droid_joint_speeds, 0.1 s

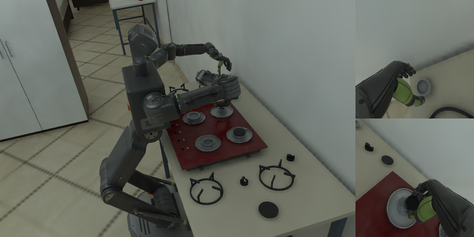R joints 99 7 -104 108 57 -80 103, 434 71 108, 0 0 -100, 100 8 0, 40, tips 15 18 124, 22 73 126, 4 73 125, -13 66 122, -28 68 109. L joints 84 55 -96 49 87 -43 12, 633 530 67, 1 0 -100, -97 -25 -1, 70, tips 15 -5 125, 21 -89 126, 4 -90 125, -13 -90 122, -27 -91 108. Torso joints 397. Base. Camera -53 -1255 983, 14 82 -56, 96 -24 -11

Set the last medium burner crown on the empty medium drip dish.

[-0.11, -0.01, -0.07, 0.01, -0.16, 0.02, 0.13, 0.73, 0.012, -0.006, 0.007, 0.000, 0.000, 0.000, 0.001, -0.012, 0.000, 0.000, 0.000, 0.000, 0.000, 0.000, 0.000, -0.25, -0.12, 0.08, -0.24, 0.09, 0.19, -0.15, 0.27, 0.000, 0.000, 0.000, 0.000, 0.000, 0.000, 0.000, 0.000, 0.000, 0.000, 0.000, 0.000, 0.000, 0.000, 0.000, 0.000, 0.000, 0.000, 0.00]
